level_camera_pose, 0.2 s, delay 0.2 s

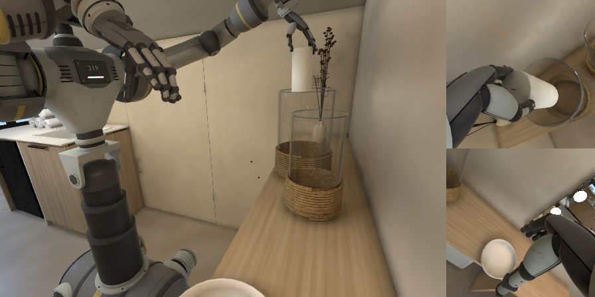R -120 21 360, 0 100 0, 91 0 -41, 81, tips 13 -10 103, 18 89 104, 3 90 105, -11 90 102, -24 88 86. L 252 -80 829, -20 97 15, -94 -23 25, 62, tips 22 -34 102, 20 -111 91, 2 -106 102, -15 -94 101, -29 -99 77. Camera 1285, -2 31 95, 100 6 0
R470505340500600500591500459081t500500500i500500500m500500500r500500500l500500500 L563480457480597515406477525062t500500500i500500500m500500500r500500500l500500500

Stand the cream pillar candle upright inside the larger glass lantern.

L571500457470595511409468526048t498474485i499505504m501509504r504511503
